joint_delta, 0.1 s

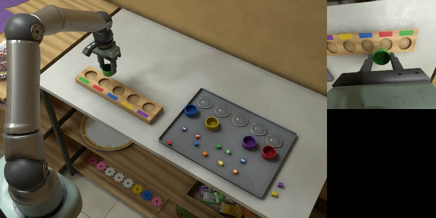R joints -35 39 -28 91 21 55 1, 582 153 112, 0 0 -100, 1 100 0, 49. Torso joints 487. Base. Camera -219 -618 1181, 54 34 -77, 54 -84 1

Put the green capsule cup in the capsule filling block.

R463522513477503499551494 B500500500
